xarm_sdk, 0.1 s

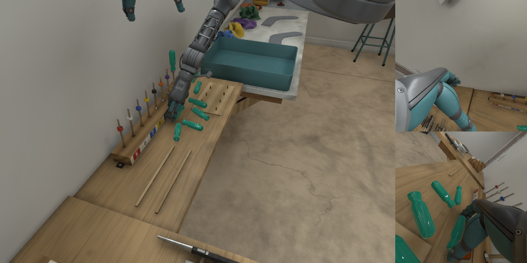R 405 -248 19, 18 -16 -97, 69 72 1, 84, tips 15 -4 125, 24 98 126, 6 91 125, -10 40 60. L 514 -7 492, 0 0 -100, -100 0 0, 96, tips 15 12 123, 21 -106 124, 4 -106 125, -13 -107 122. Base. Camera 669 602 667, -30 -70 -65, -92 39 0
right.set_servo_cartesian([404.7, -247.8, 18.9, 179.4, 14.0, 136.3])
right.set_gripper_position(743)
right.move_thumb(15.3, -4.3, 124.8)
right.move_index(23.5, 98.2, 126.3)
right.move_middle(5.9, 91.0, 125.0)
right.move_ring(-10.1, 40.4, 60.0)
left.set_servo_cartesian([514.4, -6.9, 492.4, 180.0, 0.0, -90.0])
left.set_gripper_position(850)
left.move_thumb(15.1, 12.0, 123.1)
left.move_index(21.1, -105.7, 124.2)
left.move_middle(4.0, -106.3, 125.3)
left.move_ring(-12.5, -106.9, 121.6)
base.move(0.0, 0.0, 0.0)

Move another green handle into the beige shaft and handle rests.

right.set_servo_cartesian([404.5, -245.6, 26.9, 179.5, 14.0, 136.3])
right.set_gripper_position(610)
right.move_thumb(15.1, 4.4, 126.3)
right.move_index(23.0, 94.6, 127.0)
right.move_middle(6.2, 84.1, 124.4)
right.move_ring(-10.1, 41.3, 58.4)
base.move(0.1, 0.1, 0.0)
